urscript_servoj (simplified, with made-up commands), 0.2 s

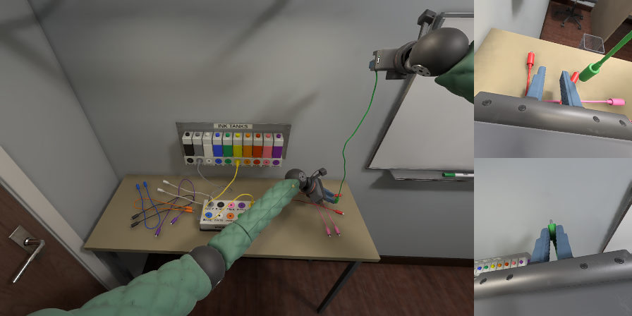R joints 70 66 -55 121 39 -65 55, 831 -374 1452, 91 2 -41, 2 -100 0, 12. L joints 37 -12 -41 54 -114 56 -67, 803 -388 893, 0 -85 -53, -100 0 0, 25. Torso joints 905. Base. Camera 150 -5 1673, 76 4 -65, 4 -100 -1
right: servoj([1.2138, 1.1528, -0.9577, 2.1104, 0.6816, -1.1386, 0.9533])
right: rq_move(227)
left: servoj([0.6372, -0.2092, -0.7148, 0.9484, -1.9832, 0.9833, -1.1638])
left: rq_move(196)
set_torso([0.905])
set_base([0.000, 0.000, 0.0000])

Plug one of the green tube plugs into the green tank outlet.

right: servoj([1.2239, 1.1452, -0.9536, 2.1079, 0.6823, -1.1622, 0.9552])
right: rq_move(255)
left: servoj([0.6373, -0.2092, -0.7151, 0.9488, -1.9837, 0.9832, -1.1629])
